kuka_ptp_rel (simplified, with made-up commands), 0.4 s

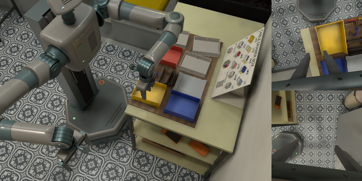R joints -7 114 9 114 113 -82 26, 442 -510 261, 0 0 -100, 0 -100 0, 128. L joints 93 13 -85 104 -86 95 -84, 521 -32 176, 0 1 -100, -8 100 1, 47. Torso joints 666. Base. Camera 881 -627 1439, -29 40 -87, 85 52 -4

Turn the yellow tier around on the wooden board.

L: PTP_REL {A1 -4.13, A2 1.29, A3 -2.95, A4 6.61, A5 -4.86, A6 -2.66, A7 8.06}
L: GRIP(19.9)
